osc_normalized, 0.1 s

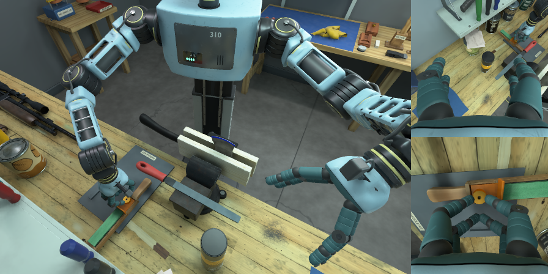R 530 -202 60, 0 0 -100, 92 -40 0, 16, tips 18 -16 130, 19 17 130, -19 6 126, -19 -5 126. L 622 264 388, 36 -65 -67, -87 -49 0, 112, tips 19 66 131, 19 -66 131, -19 -66 131, -19 66 131. Base. Camera 782 142 753, -62 -13 -77, -20 98 0

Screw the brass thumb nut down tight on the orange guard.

[-0.015, 0.012, -0.003, 0.000, -0.001, -0.306, 1.00, 0.005, -0.012, 0.016, 0.000, 0.026, 0.029, 0.000, 0.025, 0.026, 0.000, -0.024, 0.026, -0.001, -0.002, 0.001, 0.000, 0.000, 0.000, -1.00, 0.000, 0.000, 0.000, 0.000, 0.000, 0.000, 0.000, 0.000, 0.000, 0.000, 0.000, 0.000, 0.000, 0.000, 0.000]
